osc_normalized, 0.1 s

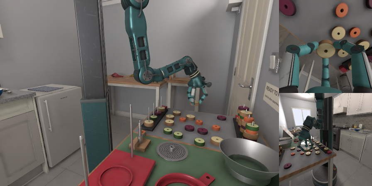R 441 55 956, 1 0 -100, -96 26 -1, 43, tips 0 -28 152, 26 15 152, -27 15 151. Base. Camera -15 -737 1231, 14 96 -25, 99 -15 -2

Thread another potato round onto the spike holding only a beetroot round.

[-0.141, 0.028, 0.045, 0.001, 0.004, -0.049, 0.62, 0.000, 0.000, 0.000, 0.000, 0.000, 0.000, 0.000, 0.000, 0.000, 0.000, 0.000, 0.000]
